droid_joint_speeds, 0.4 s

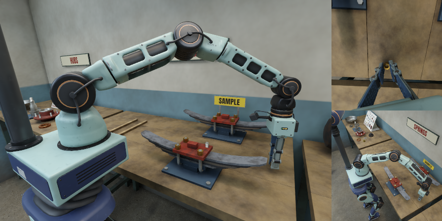R joints 36 66 -28 61 30 59 8, 449 -488 38, 0 0 -100, 95 30 0, 18. Torso joints 380. Base. Camera -233 -484 431, 79 54 -29, 55 -83 -6

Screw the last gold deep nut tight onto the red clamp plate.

[0.00, -0.52, 0.26, 0.58, -0.36, -0.15, -1.34, 1.00, 0.000, 0.000, 0.000, 0.000]
